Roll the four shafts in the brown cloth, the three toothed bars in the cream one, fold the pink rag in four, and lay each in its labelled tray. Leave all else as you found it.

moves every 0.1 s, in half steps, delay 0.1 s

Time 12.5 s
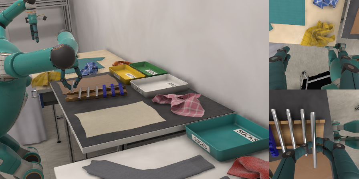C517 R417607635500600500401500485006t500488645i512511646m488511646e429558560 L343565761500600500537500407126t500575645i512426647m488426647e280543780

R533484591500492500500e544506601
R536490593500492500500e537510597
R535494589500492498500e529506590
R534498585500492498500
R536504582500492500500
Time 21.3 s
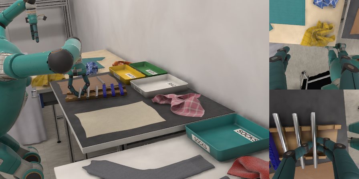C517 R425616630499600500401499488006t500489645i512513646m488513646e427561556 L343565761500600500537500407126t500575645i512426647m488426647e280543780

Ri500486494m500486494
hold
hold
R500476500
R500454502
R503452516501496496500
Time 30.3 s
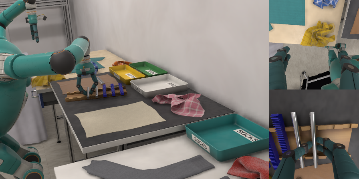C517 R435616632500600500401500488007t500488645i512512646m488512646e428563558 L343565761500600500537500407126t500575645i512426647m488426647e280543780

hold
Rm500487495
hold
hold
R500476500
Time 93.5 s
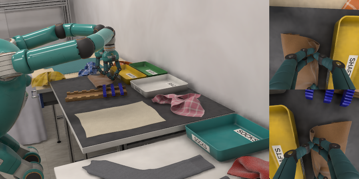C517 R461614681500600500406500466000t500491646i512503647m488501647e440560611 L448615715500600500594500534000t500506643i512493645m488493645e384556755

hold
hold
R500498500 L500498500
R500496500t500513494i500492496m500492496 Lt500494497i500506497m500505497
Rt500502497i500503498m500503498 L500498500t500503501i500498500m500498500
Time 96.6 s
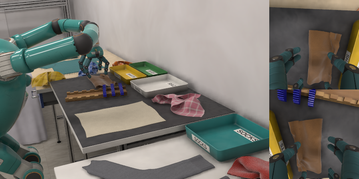C517 R442606677501600500406501466073t500454646i512545647m488545647e440554604 L431607706500600500594500534073t500546646i512455646m488456647e379550759

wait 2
R500502500t500504500i500496500m500496500 L500502500t500495500i500505500m500504500
R498506500 L502506500
R498510502i500496500m500496500 L502510498t500500499i500501500m500500499
R500512502t500503499 L502512498t500496500i500504500m500504500
R500512502t500500499i500500499m500500499 L502512500t500499500i500501500m500501500
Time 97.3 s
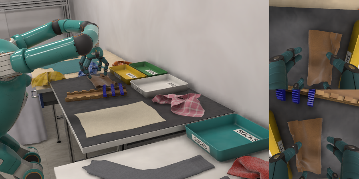C517 R442607678501600500406500466066t500458646i512542647m488542647e440555604 L431608705500600500594500534067t500543646i512459646m488458647e379550759

R500512502t500506499i500495499m500495499 L502512502t500493500i500505500m500505500
R500512502t500499500i500499500m500499500 L502512500500500498500t500500499i500499500m500501500
R500512500500500502500t500499500 L502512500t500501500i500499500
R500512500 L502510500m500499500
R500512502 L502510500
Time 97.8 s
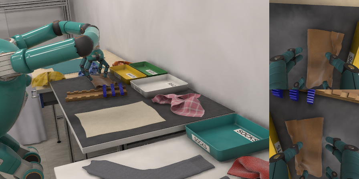C517 R442610678500600500406500466062t500460645i512539647m488540647e440557604 L432611705500600500594500534062t500540645i512461647m488461647e380552759

R500512502 L502512500
R500512500 L500512500
R500512500 L500512500
R500512500 L502512500
R502512500 L502512500
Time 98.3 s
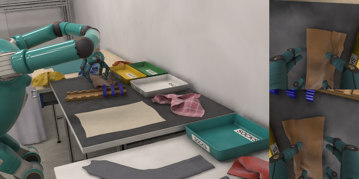C517 R442613678500600500406500466063t500459645i512540647m488540647e440558605 L432614705500600500594500534064t500541646i512460647m488461647e380554759

R502510500 L500512502
R500510502 L500512502
R500508502
hold
hold
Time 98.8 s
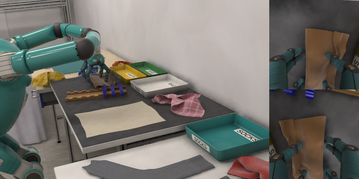C517 R442616678500600500406500466063t500459645i512540647m488540647e441560605 L432617706500600500594500534064t500541646i512460647m488461647e380555759

hold
L500502500
R500502500
L500504500
R500504500
L500502498
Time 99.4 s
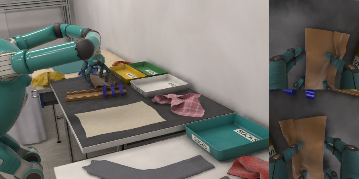C517 R442617678500600500406500466063t500459645i512540647m488540647e441560605 L432618706500600500594500534064t500541646i512460647m488461647e380555759

R500504500 L500502498
L500504500
hold
R500502500 L500502500
hold
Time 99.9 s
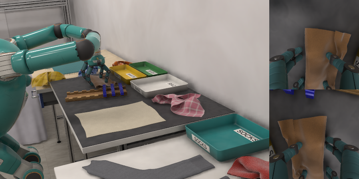C517 R442617678500600500406500466063t500459645i512540647m488540647e441560605 L432618705500600500594500534064t500541646i512460647m488461647e381556759

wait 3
R500502500 L500502500
hold
R500504500 L500504500
hold
R500504500 L500504500
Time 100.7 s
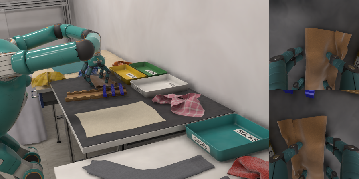C517 R442618678500600500406500466063t500459645i512540647m488540647e441561605 L432619705500600500594500534064t500541646i512460646m488461646e381556759

Lm500499500
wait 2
Rt500505500i500495500m500495500 Lt500495500i500505500m500505500
hold
R500504500t500505500i500495500m500495500 Lt500495500i500505500
Rt500505500i500495500m500495500 Lt500495500i500505500m500505500
Rt500505500i500495500m500495500 Lt500495500i500505500m500505500
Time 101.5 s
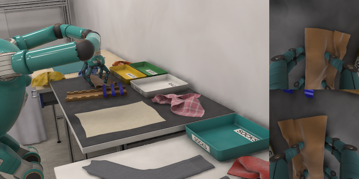C517 R442618678499600500406499466055t500464645i512536647m488537647e441561605 L432619705500600500594500534055t500537646i512464646m488464646e381556759

Rt500505500i500495500m500495500 Lt500495500i500505500m500505500
Rt500504500i500495500m500495500 Lt500495500i500505500m500505500
Rt500505500i500495500m500495500 Lt500495500i500505500m500505500
Ri500495500m500495500 Lt500494500i500505500m500505500
Rt500505500i500495500m500495500 Lt500499500i500505500
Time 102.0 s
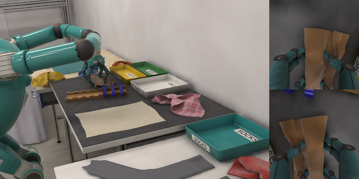C517 R442618678499600500406499466047t500468645i512533647m488532647e441561605 L432619705501600500594499534047t500533646i512469647m488469647e381556759

Rt500501500i500494500m500494500 Li500505500m500505500
Li500506500m500505500
Lm500506500
Rt500501499i500494499m500494499 Lt500499499i500506499
Ri500494499m500494499 Li500506499m500506499
Rt500501500 Li500506499m500506499
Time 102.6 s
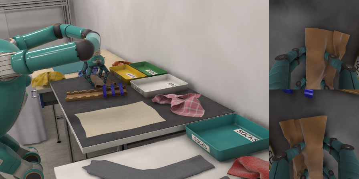C517 R442618678499600500406499466047t500467646i512531647m488531647e441561605 L432619705500600500594500534047t500536646i512471647m488471647e381556759

Rt500501500i500494500m500494500 Lt500499500i500506500m500506500
Rt500501500 Lt500499500
Rt500501500m500494500 Lt500499500i500506500m500506500
Ri500493499m500493499 Li500507499m500507499
Rt500501500 Lt500499499i500507499m500507499
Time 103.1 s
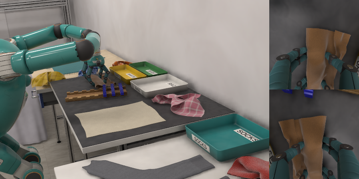C517 R442618678499600500406499466047t500465646i512529647m488529647e441561605 L432619705500600500594500534047t500538646i512473647m488473647e381556759

Rm500493499 Lt500499499i500507499m500507499
Rt500501499i500494499 Lt500499499i500507499m500507499
Lt500499500i500507499
Rt500501500i500494500m500494500 Lt500499500m500507499
Rt500501500m500494500 Lt500499500i500507499
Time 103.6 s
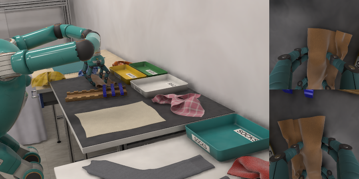C517 R442618678499600500406499466047t500462645i512526647m488526647e441561605 L432619705500600500594500534047t500541645i512477647m488477647e381556759

Rt500501500i500494499m500494499 Lt500499500
Rt500501500i500493499m500493499 Lt500499500m500506499
Rt500501500i500493499m500493499 Lt500499500i500506499
Rt500501500 Lt500499500m500506500
Rt500500499i500493499m500493499 Lt500499500i500506500
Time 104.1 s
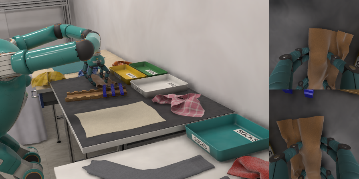C517 R442618678499600500406499466047t500459646i512523647m488523647e441561605 L432619705500600500594500534047t500544645i512480647m488480647e381556759

Lt500499500m500506500
Rt500501500i500494499m500493499 Lt500499500i500507499m500507499
Rt500501500i500494499 Lt500499500i500508499m500508499
Rt500501500m500494499 Lt500499500
Rt500501500i500494499m500494499 Lt500499500i500507499m500507499
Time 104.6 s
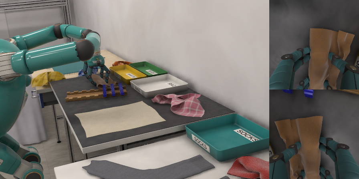C517 R442618678499600500406499466046t500456645i512520647m488520647e441561605 L432619705500600500594500534047t500547645i512483648m488483648e381556759

Rt500501500 Lt500499500i500508499m500508499
Ri500494500m500494500 Li500508499
Rt500501501m500497500 Li500508499m500508499
Rt500501500i500494499m500499499 Li500508499m500508499
Rt500501500i500492499 Lt500497500i500504498m500504498
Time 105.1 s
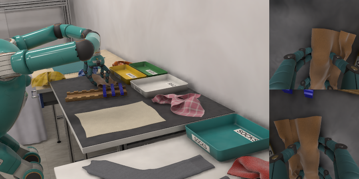C517 R442618678500600500406500466047t500453646i512517648m488517647e441561605 L432618705500600500594500534046t500551645i512487648m488487648e381556759

Rt500501500 Lt500491500i500507497m500507497
Rt500501500 Lt500485500i500511495m500511495
Rt500501500i500492499 Lt500481499i500514494m500514494
Rt500503500i500496498
Rt500509500i500492497m500496499
Rt500514499i500488495m500492497 Lm500513495
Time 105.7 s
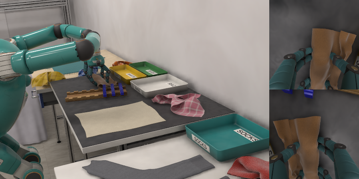C517 R442618678499600500406499466047t500452645i512516648m488517646e441561605 L432619705501600500594499534045t500550645i512488647m488488647e381556759

Rt500516499i500486495m500491497
hold
hold
hold
hold
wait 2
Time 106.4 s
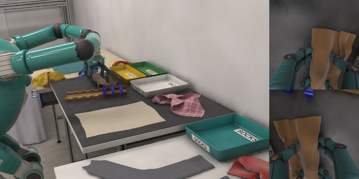C517 R442618678500600500406500466045t500453645i512516647m488515646e441561605 L432619705501600500594499534045t500550645i512488647m488488647e381556759

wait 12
R502500500 L502500502
R502496500 L502496502
R502492500 L502492502
R502490500 L500490502498500502500t500484500i500512496m500512496
R500488500t500509500i500490497m500496499 L500490502t500492500i500507497m500507497
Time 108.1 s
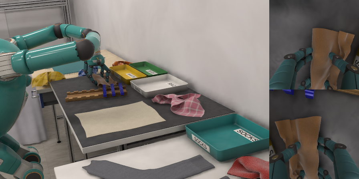C517 R442617678500600500406500466042t500455645i512515647m488514646e441560605 L432617705501600500594499534041t500547645i512490647m488489647e380556759

R500490500t500505500i500493498m500498500 L500492502i500506499m500505499
R500494500t500504500i500493499m500498501 Lt500495500i500505499m500505499
Rt500505499i500494499m500496500 Lt500495500i500505500m500505500
Rt500506499i500494499m500495499 Lt500493500i500505499m500506499
Rt500507499i500494499m500494499 L500500500t500493499i500506499m500506499
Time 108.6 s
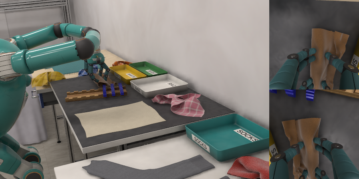C517 R442615678500600500406500466025t500464645i512505645m488509645e440559605 L432616705500600500594501534022t500538645i512498645m488498645e380555759

Rt500506499i500494499m500494499 Lt500492498i500507498m500507498
Rt500507499i500494499m500493499 Lt500492498i500507498m500507498
Rt500507499i500493499m500493499 Lt500492499m500506498
Rt500507499i500493498m500493498 Lt500493499i500503499
Rt500507499i500494498m500493498 Lt500494499i500502499m500504498
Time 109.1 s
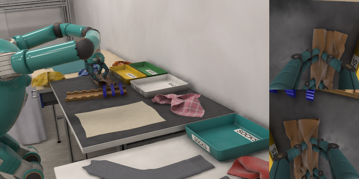C517 R442615678500600500406500466006t500474644i512496644m488500644e440559605 L432616705499600499594501534003t500527643i512507643m488506644e380555759

Rt500506499m500494499 Lt500495499
Rt500505499m500495499
Rt500505499
Rt500506499 Lt500497499
Rt500508498i500496498m500495498 Lt500495499i500503499m500504498
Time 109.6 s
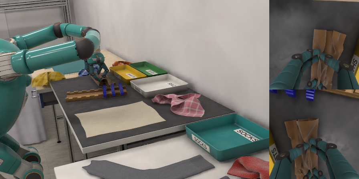C517 R442615678500600500406500466000t500479643i512493643m488494643e440559605 L432615705500600499594501534000t500522643i512508643m488507643e380555759

Rt500511496i500493496m500493497 Lt500491497i500505497m500507496
Rt500512496m500493496 Li500506497
Rt500512495i500492495m500492495 Lt500491497i500507496m500507496
Rt500513495i500491495 Lt500490497m500507496
Rt500514495m500491495 Lt500489496i500508495m500507495
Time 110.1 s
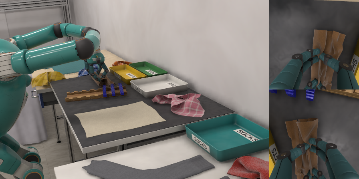C517 R442614678500600500406500466000t500481644i512494644m488493643e440559605 L432616705500600499594501534000t500520643i512508643m488508643e380555759

Rt500514494i500490494 Lt500488496m500508495
Rt500515494m500490494 Lt500488495i500509494
Rt500515493
Lt500488495m500509494
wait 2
R500498500 L500496500
R500492500 L500492500
R502490500 L500490500500498500500
R502490500 L500490500
R500490500 L502488500
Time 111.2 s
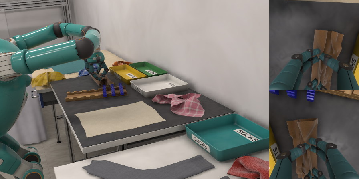C517 R442613678500600500406500466000t500481643i512493643m488493643e440559605 L432614705499600500594501534000t500520643i512508643m488508643e380554759

R500488500 L502488502502500500500
R500490500 L500490500
R500490500 L500490500
R500490500 L500490500
R500490500 L500490500
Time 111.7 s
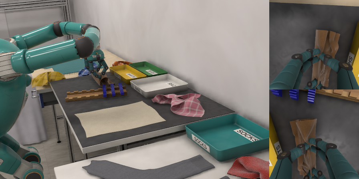C517 R442610678500600500406500466000t500481643i512493643m488493643e440557605 L432611705499600500594500534000t500520643i512508643m488508643e380553759

R500494500 L500492500
hold
hold
hold
hold
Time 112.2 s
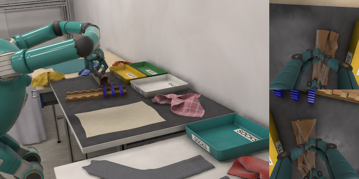C517 R442609678500600500406500466000t500481643i512493643m488493643e440557605 L433610705500600500594500534000t500520643i512508643m488508643e380552759

hold
R500494500 L498496500500500498500
R500490498 L498492500
R500488500 L500490500
R500490500500502498500 L500490500
R500490500 L500490500
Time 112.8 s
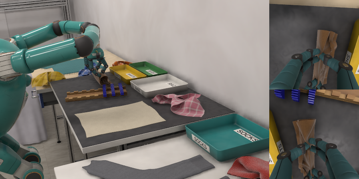C517 R442608678500600500406500466000t500481643i512493643m488493643e440556605 L432609705500600500594500534000t500520643i512508643m488508643e380552759

R500490498 L500490500
R500492500 L500492500
hold
hold
hold
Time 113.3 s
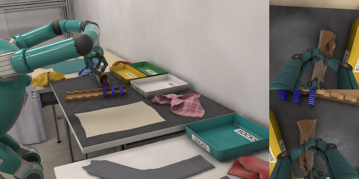C517 R442606678500600500406500467000t500481643i512493643m488493643e440555605 L432607705500600500594500534000t500520643i512508643m488508643e380551759

hold
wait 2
L504506501500502500500t500491497i500504497m500503497
L507512503t500505501i500481504m500480504
L509514504500504500500t500522503i500456505m500455505
L509514504t500528503i500451504m500450504
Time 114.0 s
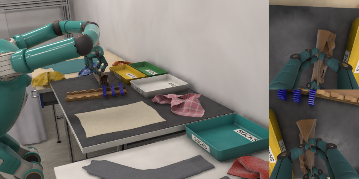C517 R442606678500600500406500467000t500481643i512493643m488493643e440555605 L433608706500600500594500533005t500521643i512499645m488499644e380552758

L509514502500502500500
L508512500500502500500i500481498m500481498
L508510500500504500500m500492499
L509508502
L509506502500502500500
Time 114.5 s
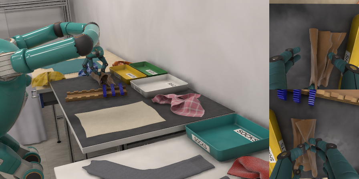C517 R442606678500600500406500467000t500481643i512493643m488493643e440555605 L436612706500600500595500530075t500547645i512455646m488454647e381554758

L508506500500504500500i500499500
L506506501
L506506501500502500500
L506506501500504500500
L506506501e500496498
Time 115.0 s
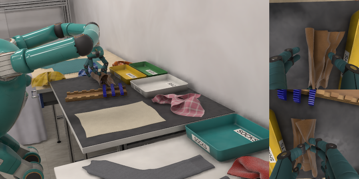C517 R442606678500600500406500467000t500481643i512493643m488493643e440555605 L438613707500600500596500528076t500547645i512454646m488454647e382555757

L506504501
L508504500500502500500
L506506501
L507508503500502500500
L507508503
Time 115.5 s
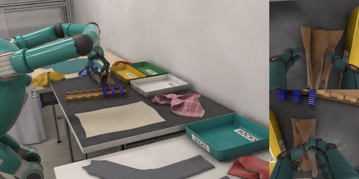C517 R442606678500600500406500467000t500481643i512493643m488493643e440555605 L440615707500600500597500526076t500547645i512454646m488454647e383555756

L506508501
L506506501
L506504501
L507504503
L507506503
